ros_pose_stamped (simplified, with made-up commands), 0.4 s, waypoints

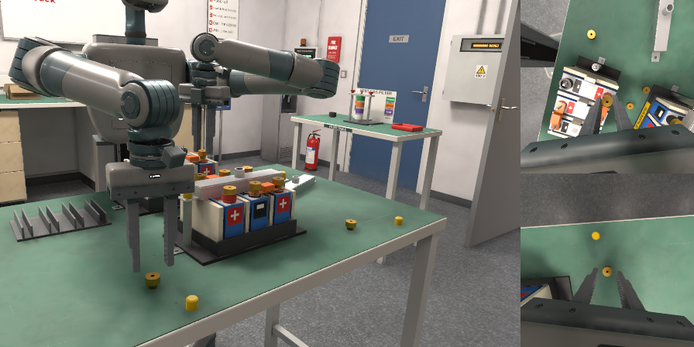R 812 -138 51, 0 0 -100, 0 -100 0, 44. L 413 97 148, 0 0 -100, 75 66 0, 25. Base. Camera 1440 -287 378, -85 46 -26, 47 88 5
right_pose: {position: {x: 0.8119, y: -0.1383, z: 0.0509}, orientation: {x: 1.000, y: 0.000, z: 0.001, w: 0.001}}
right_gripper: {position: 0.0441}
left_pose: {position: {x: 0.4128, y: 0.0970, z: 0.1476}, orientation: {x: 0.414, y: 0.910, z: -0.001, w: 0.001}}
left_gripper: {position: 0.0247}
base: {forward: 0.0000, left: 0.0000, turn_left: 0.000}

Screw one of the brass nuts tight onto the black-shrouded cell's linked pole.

right_pose: {position: {x: 0.8117, y: -0.1382, z: 0.0511}, orientation: {x: 1.000, y: 0.000, z: 0.001, w: 0.001}}
left_pose: {position: {x: 0.4127, y: 0.0964, z: 0.1478}, orientation: {x: 0.468, y: 0.884, z: -0.002, w: 0.000}}
left_gripper: {position: 0.0395}
